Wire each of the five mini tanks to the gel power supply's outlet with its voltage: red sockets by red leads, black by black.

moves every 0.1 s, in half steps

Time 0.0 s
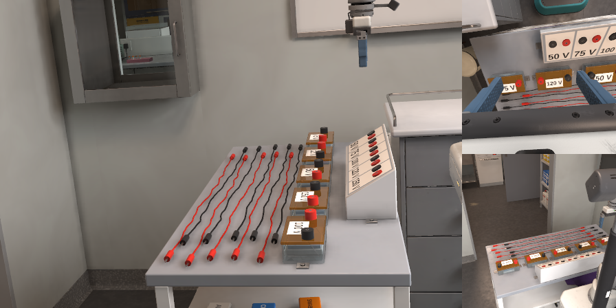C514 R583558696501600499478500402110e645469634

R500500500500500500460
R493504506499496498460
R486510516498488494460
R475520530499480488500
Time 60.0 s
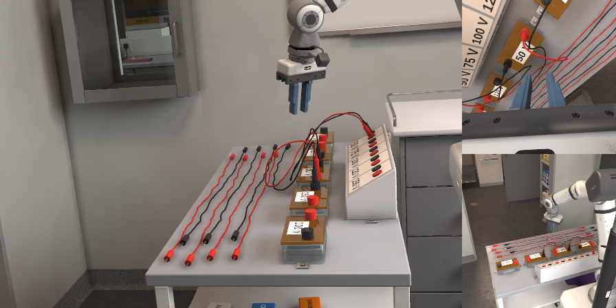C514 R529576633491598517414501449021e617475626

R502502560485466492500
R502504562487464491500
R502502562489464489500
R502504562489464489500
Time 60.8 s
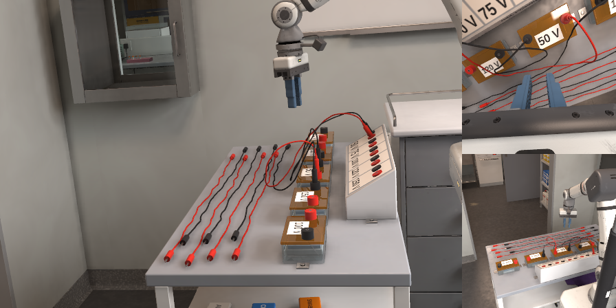C514 R530577657504600498447500415021e610478638

R505504565492466486500
R505504565494464485500
R505502565496464485500
R505502565496466485500
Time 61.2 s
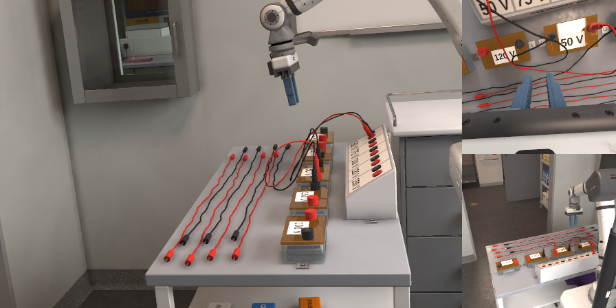C514 R531578672517598495473500404021e603483645

R506502567496466485500
R506504567498464484500
R506504567500464484500
R504502567500466484500
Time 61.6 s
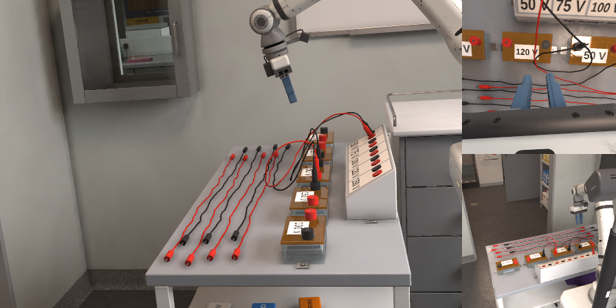C514 R532578686529596499498500400021e596488651

R504502569502466483500
R504502569504466482500
R504502569504464482500
R504502569504464484500
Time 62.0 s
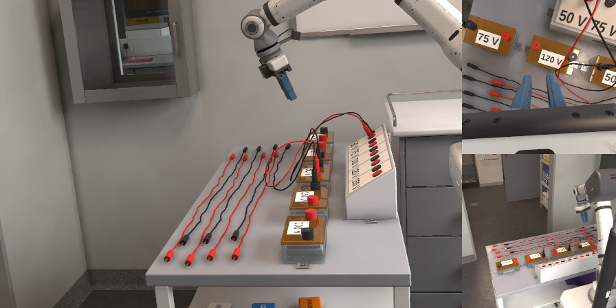C514 R532579701540591509523499403021e590495657

R504502569504466484500
R504502569506466484500
R502504570508464483500
R502508568508464485500
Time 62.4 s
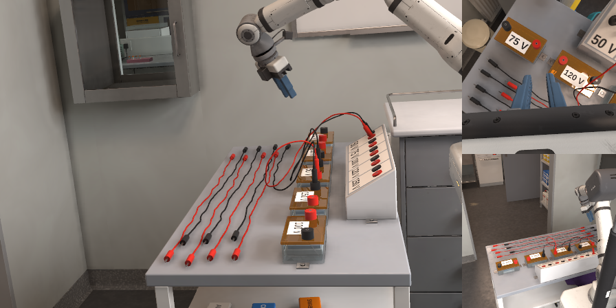C514 R533580715546586523547499412021e586500661

R501512564509466487500
R500516562511466487500
R500520560511464487500
R501524558511464487500
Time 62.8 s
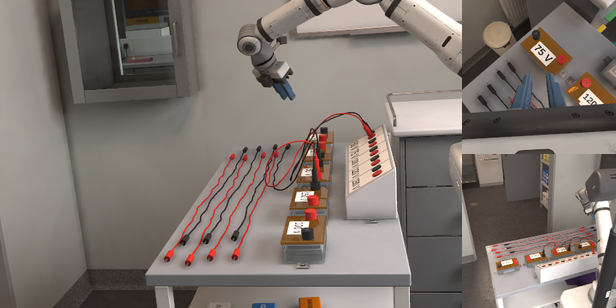C514 R533583728546579540567499426021e583504663

R501526556513464488500
R500532552514466490500
R497538549514466490500
R498544544514464490500
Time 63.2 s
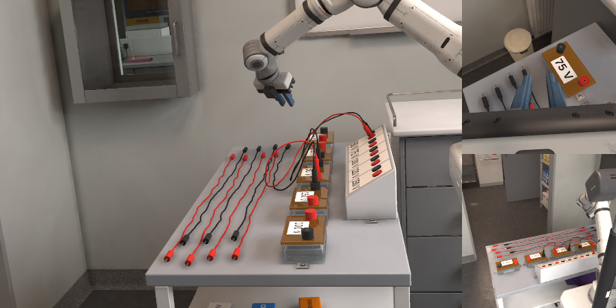C514 R532591739539571558584499445021e582506665

R497550542514464492500
R497554540515464494500
R496560538515466494500
R494570537515466496500
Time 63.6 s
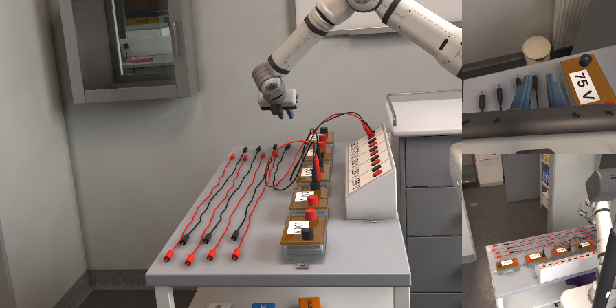C514 R531602747526563573595499468021e581508667

R494578533515468496500
R498574523512478497500
R499560513506488500500
R499534504
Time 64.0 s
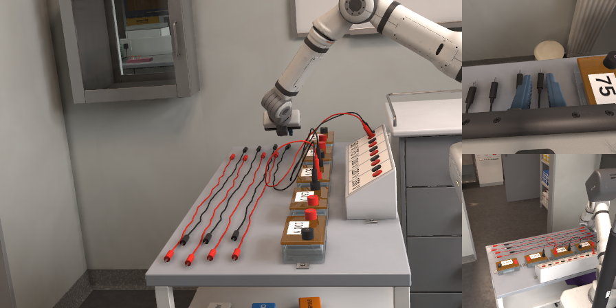C514 R531617751515557581598499482021e578515671

hold
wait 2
R500500500
hold
R502506506499504498500
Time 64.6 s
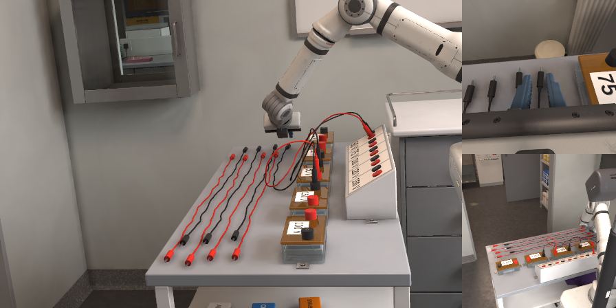C514 R530617751515557581598500482021e577516671

R505518517499514498500
R507532525500518500500
R504540524500516500500
R504536514500512500500
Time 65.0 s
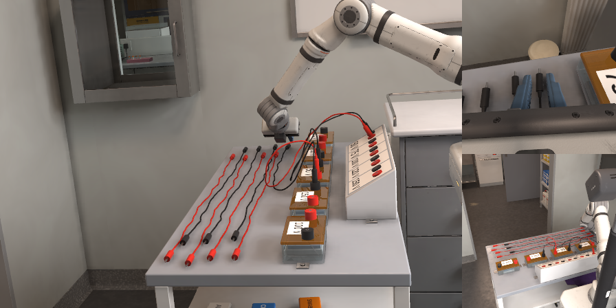C514 R531623756524557578596499472021e574524675

R502528506
R501518502
hold
hold
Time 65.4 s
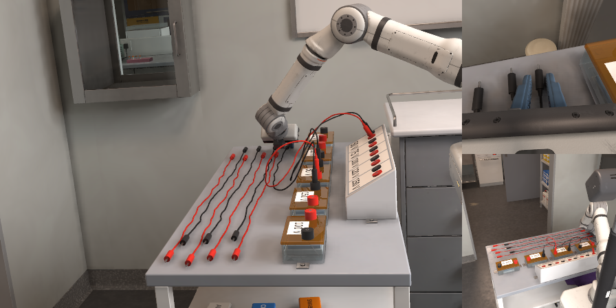C514 R531627756526557578595499469021e573528676

hold
R502500499500500500479
hold
hold
hold
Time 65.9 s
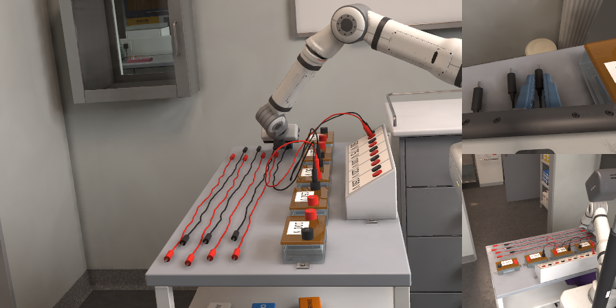C514 R532627756526557578595499469011e573528676

hold
hold
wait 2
R498476494
R499450488498502501500
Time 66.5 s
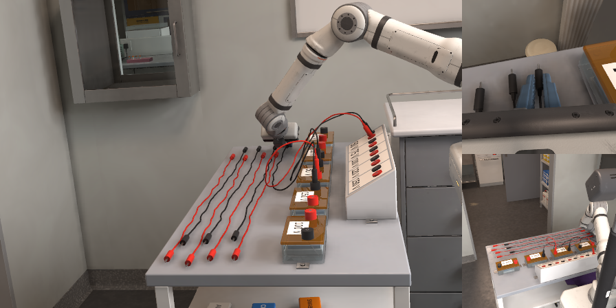C514 R532626756526557578595499469011e573527676

R499422475494508502500
R503410464490514503500
R503402451487518506500
R505404443486522508500
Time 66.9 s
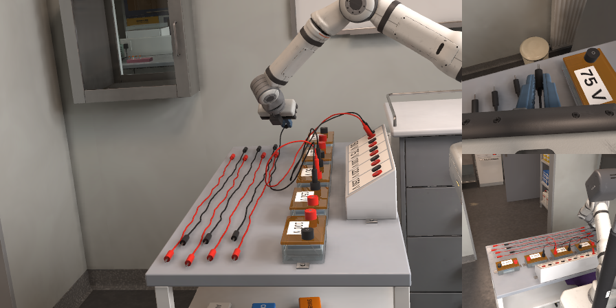C514 R532608749531562572592499461011e578515670

R504412432484526509500
R502422423484526509500
R499434411482528509500
R498444401482528511500
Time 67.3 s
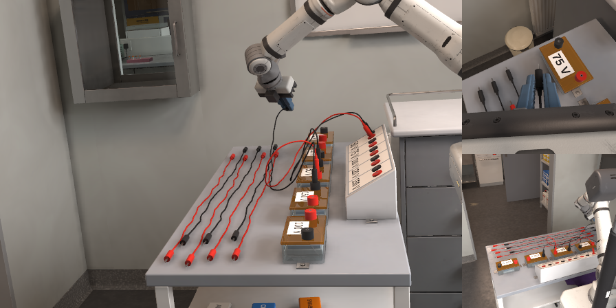C514 R532592733538572558584499445011e583504663

R494458394484528511500
R492468388485526512500
R490476387487526512500
R489482385487526512500
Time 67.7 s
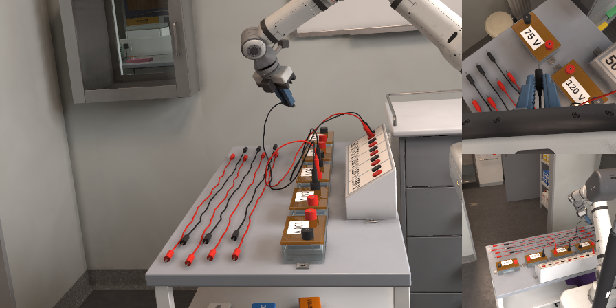C514 R531584708541582541570500429011e586497654

R487486385487526514500
R487486385487526514500
R489484383487526514500
R487486383490526515500
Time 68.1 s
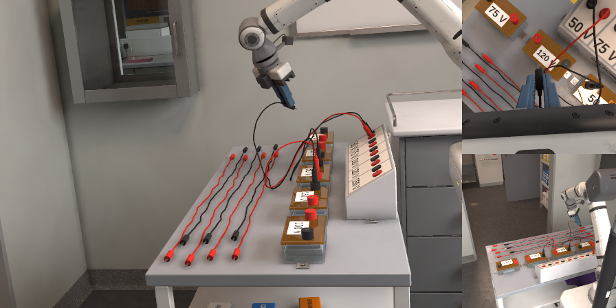C514 R529580684538589526557500418011e589493646

R487486385490526515500
R487486385490526517500
R489486385490526517500
R492486386492526517500
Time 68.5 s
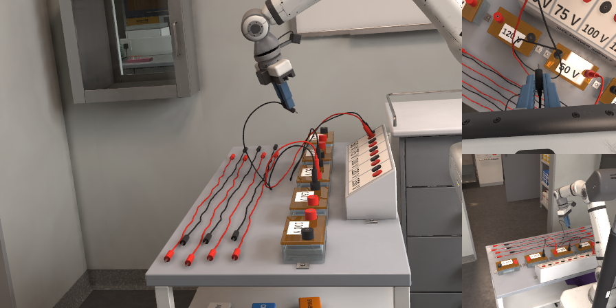C514 R527577660531594514541500409011e593488639

R500490386492526517500
R513494387493528519500
R529500393493528521500
R545504399495528520500
